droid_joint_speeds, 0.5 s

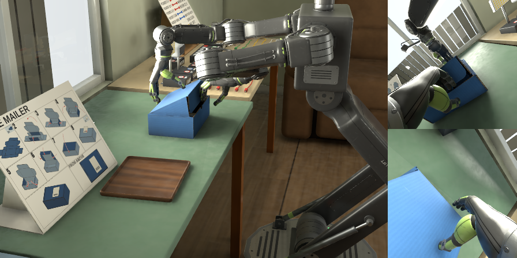R joints 78 6 -71 51 67 -92 32, 563 -43 103, -54 -10 -84, 83 14 -55, 96, tips 16 -9 123, 21 106 124, 4 106 125, -13 107 121, -28 103 103. L joints 80 8 -111 122 13 -104 114, 407 -39 91, 41 -3 -91, -91 6 -41, 30, tips 15 -24 124, 21 -69 125, 4 -69 126, -12 -70 122, -27 -72 109. Torso joints 356. Base. Camera 54 1815 727, 20 -91 -37, -98 -22 -1

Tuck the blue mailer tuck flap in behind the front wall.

[-0.09, 0.20, -0.01, 0.46, -0.15, 0.14, 0.23, 0.00, 0.000, 0.000, 0.000, 0.000, 0.000, 0.000, 0.000, 0.000, 0.000, 0.000, 0.000, 0.000, 0.000, 0.000, 0.000, 0.01, 0.00, 0.06, 0.07, 0.06, -0.06, -0.03, 0.66, 0.000, 0.000, 0.000, 0.000, 0.000, 0.000, 0.001, -0.002, 0.000, 0.000, 0.000, 0.000, 0.000, 0.000, 0.000, 0.000, 0.000, 0.000, 0.000]
